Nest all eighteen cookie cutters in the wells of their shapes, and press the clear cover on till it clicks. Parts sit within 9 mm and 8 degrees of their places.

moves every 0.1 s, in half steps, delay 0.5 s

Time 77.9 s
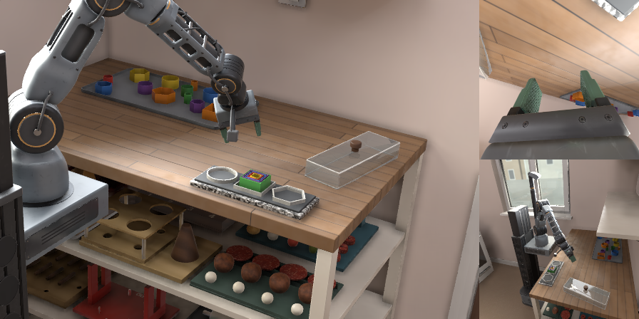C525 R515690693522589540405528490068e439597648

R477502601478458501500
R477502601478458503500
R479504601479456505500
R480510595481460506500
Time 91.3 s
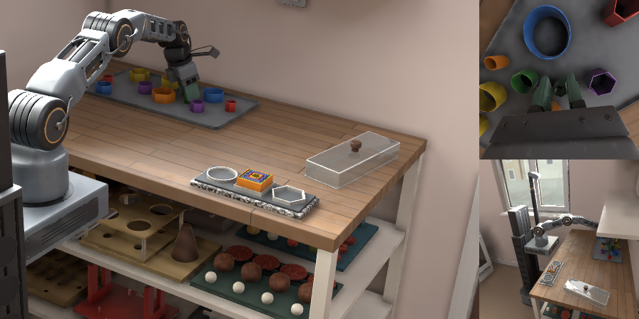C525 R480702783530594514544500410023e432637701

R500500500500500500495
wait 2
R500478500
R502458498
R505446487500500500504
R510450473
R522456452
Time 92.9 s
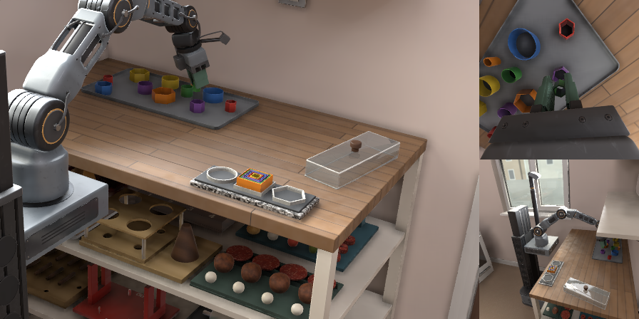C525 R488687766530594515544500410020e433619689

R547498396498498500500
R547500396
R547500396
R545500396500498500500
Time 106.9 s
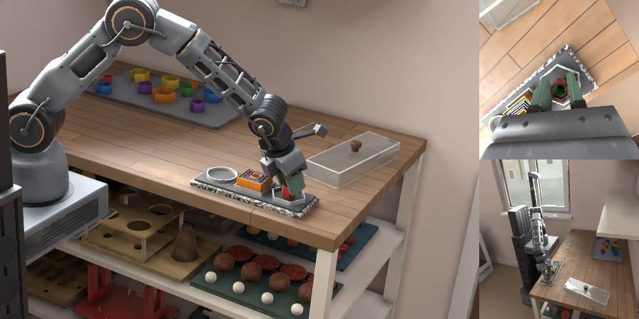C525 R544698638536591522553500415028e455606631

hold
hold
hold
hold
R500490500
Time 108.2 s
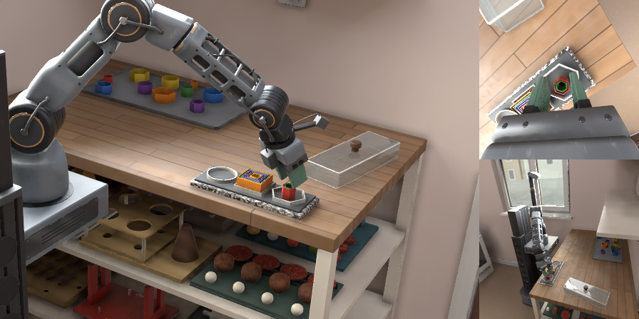C525 R543692639536591523554500416036e453605631

R453500604495486507500
R453502602495486507500
R455500602495486507500
R455498602495486507500
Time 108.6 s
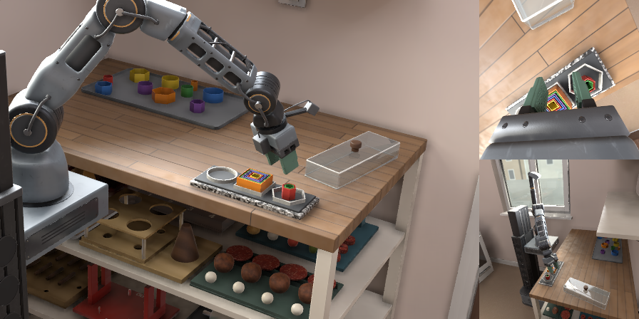C525 R538690652532592523559500419044e449602636

R455500604495486505500
R453502604495486505500
R453500604495486505500
R455500602495486505500
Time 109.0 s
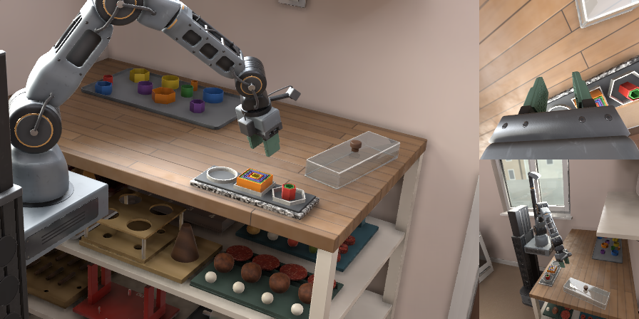C525 R528690675525594522567500425044e445600644

R455502602495486505500
R455500602493486506500
R455500602493486506500
R455500602495486505500
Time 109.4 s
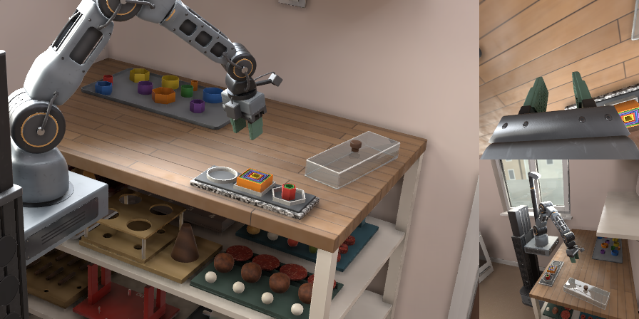C525 R518690697519596520574500433044e443601653

R455500604495486505500
R455500604493486506500
R455502602493486506500
R455502602495486505500
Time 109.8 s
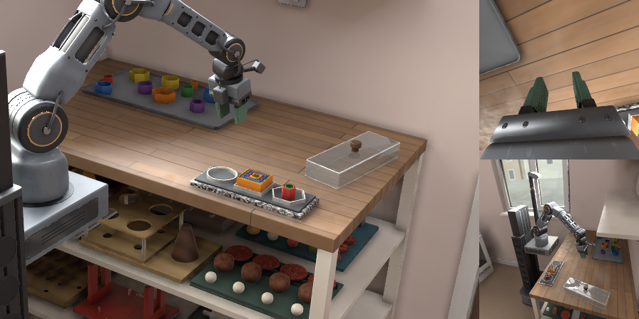C525 R508690719513598516580499440044e442604663

R455502602495486503500
R459506595495488503500
R465514581495490503500
R475518563497492503500
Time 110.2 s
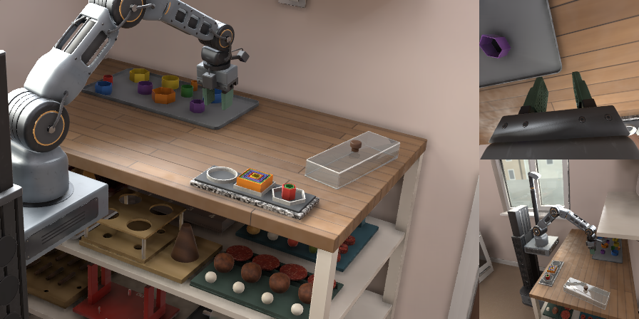C525 R499690741508599512586500449044e441611675

R483520543498494500500
R491516524500496500500
R496508509
R498502502
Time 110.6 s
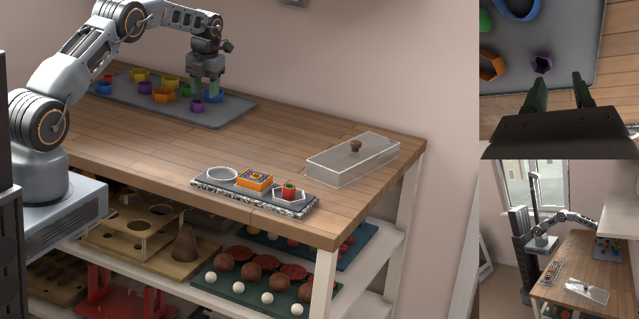C525 R490691762504600508590500457044e441623688

R500500500
hold
hold
hold
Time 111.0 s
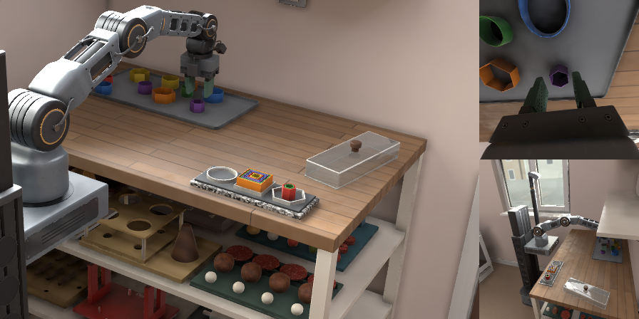C525 R486695770503600506592500461044e441635695

R500512500500502500500
R500524498498504500500
R500536498
R500536500500502500495
R500526500
R500514500500500500495
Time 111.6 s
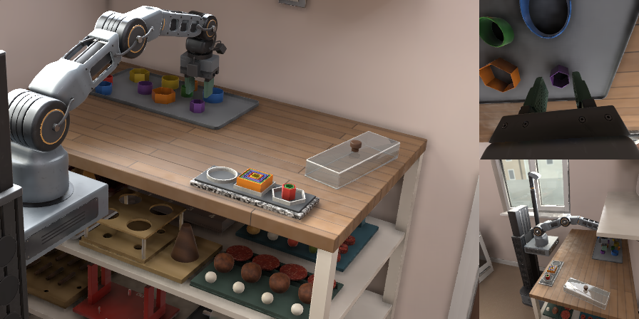C525 R486695770503600507592500461044e441635695

R500506500500500500495
hold
R500500500500500500495
hold
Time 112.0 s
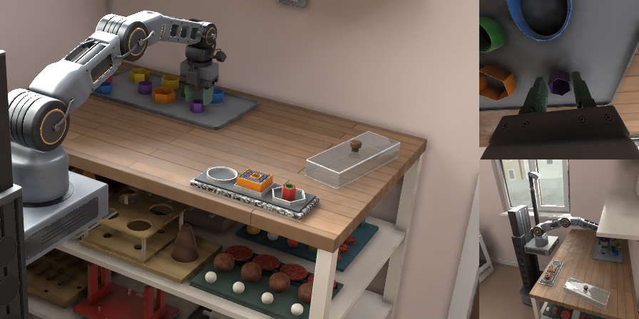C525 R486701770503600506591500459044e441637696

R500500500500500500495
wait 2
R500480500500500500504
R502458498
R506446489
R511450475500502500500
R520456453500506500500
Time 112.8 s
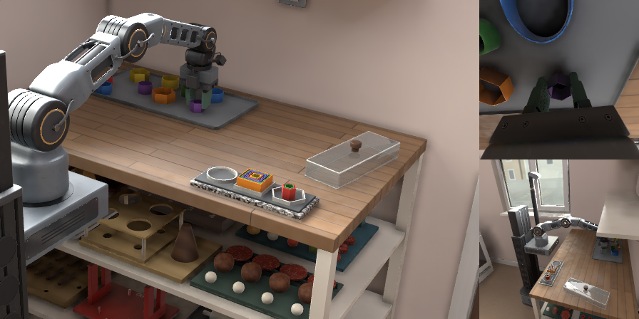C525 R486703770503600506591500459036e441638696

R530462432500510500500
R540470413500512500500
R544478402500512500500
R545488396500514500500
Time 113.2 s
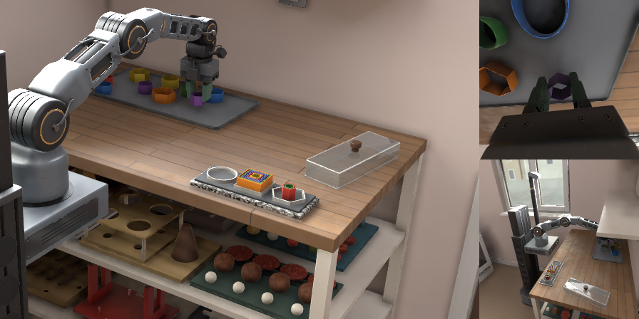C525 R487696769503600506591500459036e441634695

R545496396498514500500
R545500396498514500500
R545500398498514500500
R545498396500514500500
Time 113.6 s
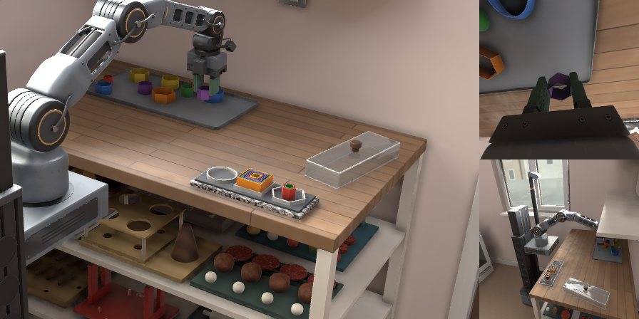C525 R493688756503600506588500453036e441621686

R545500396500512500500
R545500396500514500500
R545500398498514500500
R547500398498514498500
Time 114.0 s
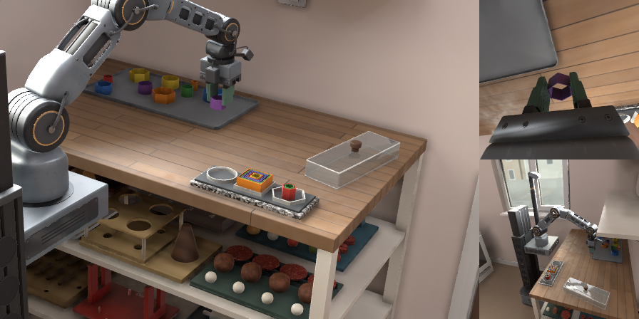C525 R502687734504600506583500445036e443611674

R545500398498514498500
R545500398500514500500
R545500398500512500500
R545500398500512500500
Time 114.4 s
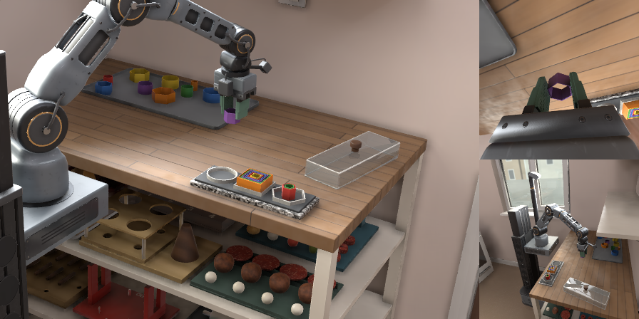C525 R512687711504600506577501437036e445606663

R545498398500514500500
R545500398498514500500
R547500396498514500500
R547500398500514500500
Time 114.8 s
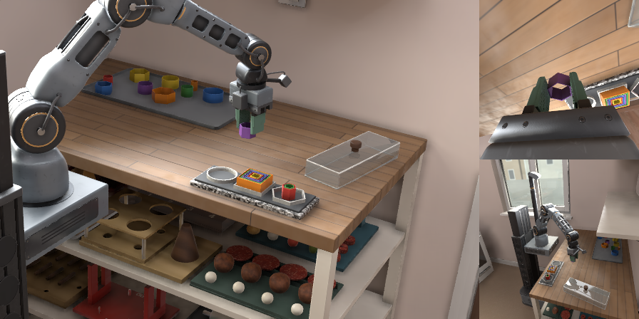C525 R521687689505600505570500429036e448604654

R545500398500514498500
R538504412498512498500
R531508428498510500500
R522514450500506500500
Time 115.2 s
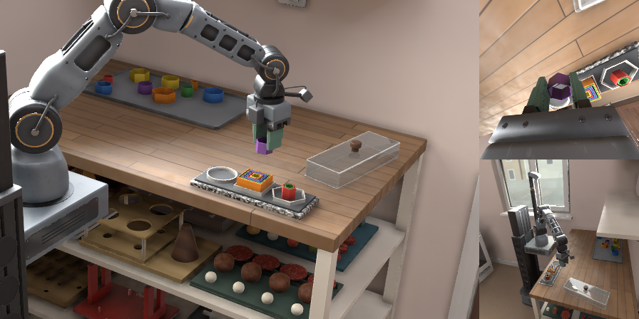C525 R531687667505600505563501422036e452605646

R515516468500504500500
R507510484
R503506493
hold
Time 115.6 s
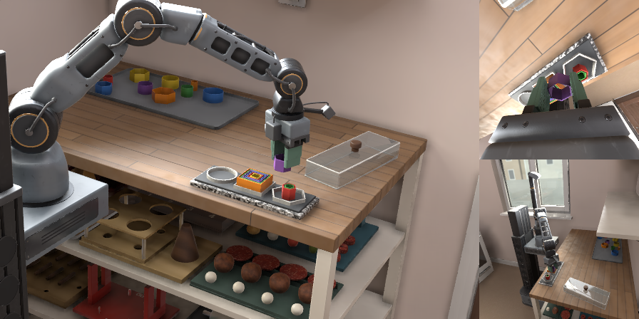C525 R540687646506600504555500417036e458609638

hold
hold
R498506500
R498514498502500498500
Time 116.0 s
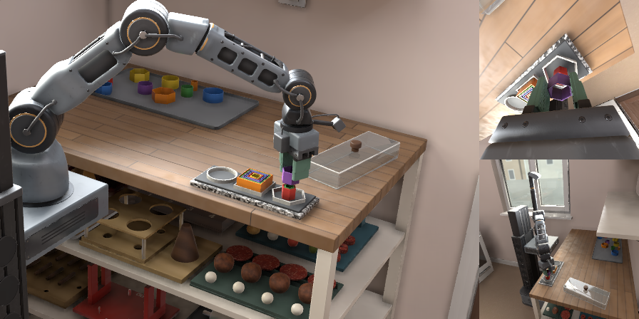C525 R543690638505600504552500415036e461612635

R500526498
R500532498
R500534500
R500530500
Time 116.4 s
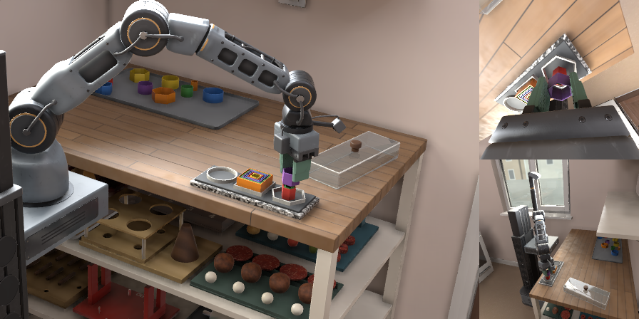C525 R544690637505600503552500415036e461612635

R500522500
R500512500
hold
hold
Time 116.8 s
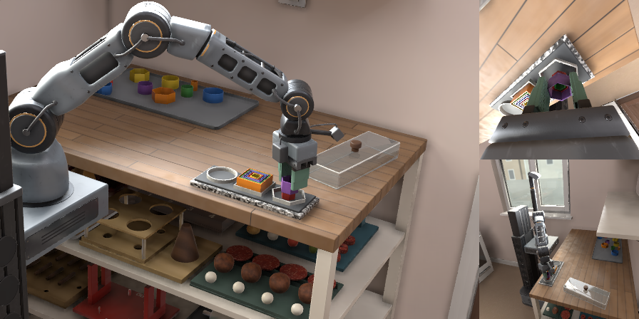C525 R543696637506600504552500415036e462613635

R498504500500498500510
R498504500500498500508
hold
hold
hold
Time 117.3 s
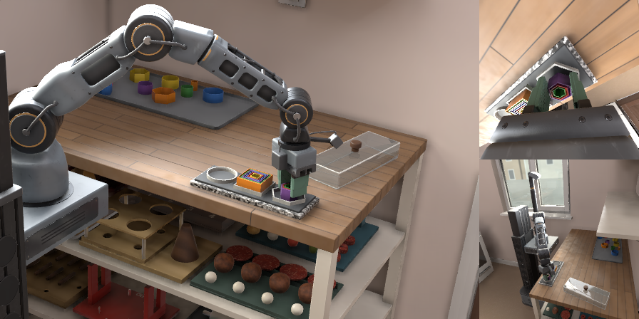C525 R543699637506600504552500415036e463615635

hold
R502488500
R502468500
R497454505500500500508
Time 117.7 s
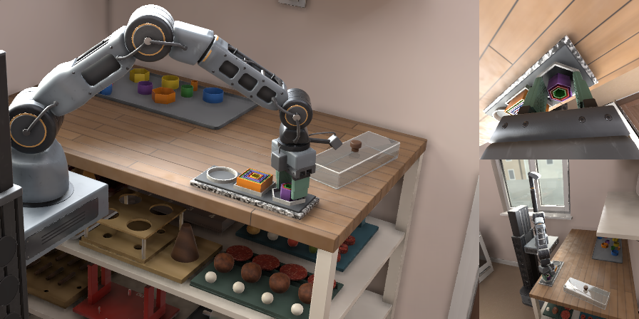C525 R543700637506600504553500415046e463615635

R487456515500498500500
R474470532500494500500
R460486550500492500500
R447496565500490500500
